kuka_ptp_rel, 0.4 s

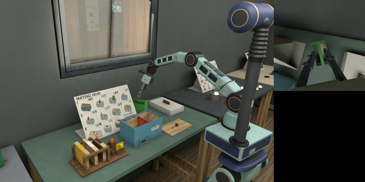R joints -6 56 4 54 10 50 -33, 769 147 157, 32 22 -92, 58 -82 0, 36. Torso joints 403. Base. Camera -559 1027 760, 79 -51 -34, -53 -85 1

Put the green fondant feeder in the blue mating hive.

PTP_REL {A1 0.34, A2 2.47, A3 0.44, A4 1.22, A5 0.10, A6 -3.65, A7 -0.92}
